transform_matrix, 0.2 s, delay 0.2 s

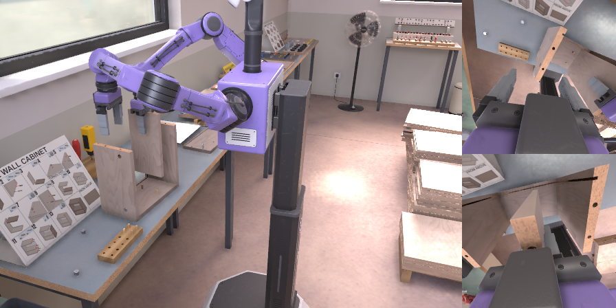R 444 82 1088, 1 0 -100, -17 -99 0, 22. L 459 283 1172, 1 -1 -100, 7 -100 1, 89. Base. Camera -256 1405 1663, 24 -88 -42, -96 -27 1
right matrix: 0.986 -0.168 0.008 0.444 -0.168 -0.986 -0.002 0.082 0.008 0.001 -1.000 1.088; gripper: 0.022
left matrix: 0.998 0.069 0.005 0.459 0.069 -0.998 -0.007 0.283 0.005 0.007 -1.000 1.172; gripper: 0.089
base: 0.000 0.000 0.000

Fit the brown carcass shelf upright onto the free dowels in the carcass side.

right matrix: 0.987 -0.159 0.006 0.443 -0.159 -0.987 -0.003 0.083 0.006 0.002 -1.000 1.046; gripper: 0.000
left matrix: 0.998 0.069 0.005 0.459 0.069 -0.998 -0.006 0.282 0.004 0.007 -1.000 1.172
